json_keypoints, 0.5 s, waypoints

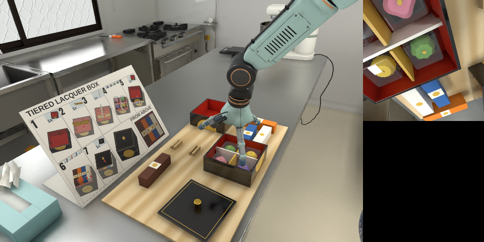R 419 -117 83, 8 -18 -98, 41 -89 19, 142, tips 0 -109 127, 95 55 129, -96 56 129. Base. Camera 317 577 553, 32 -80 -50, -94 -35 -4
{"arm": {"points": [409.4, -95.5, 200.4, 385.8, -44.3, 67.0, 452.1, -188.9, 98.3], "thumb": [0.0, -108.9, 127.0], "index": [95.0, 54.8, 129.0], "middle": [-95.7, 55.6, 128.7]}, "base": [0.0, 0.0, 0.000]}

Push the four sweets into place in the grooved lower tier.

{"arm": {"points": [407.8, -96.5, 181.6, 383.6, -43.7, 48.9, 449.8, -188.8, 78.2], "thumb": [0.0, -108.9, 127.1], "index": [95.1, 54.9, 128.9], "middle": [-95.6, 55.6, 128.8]}, "base": [-0.3, -0.3, 0.000]}
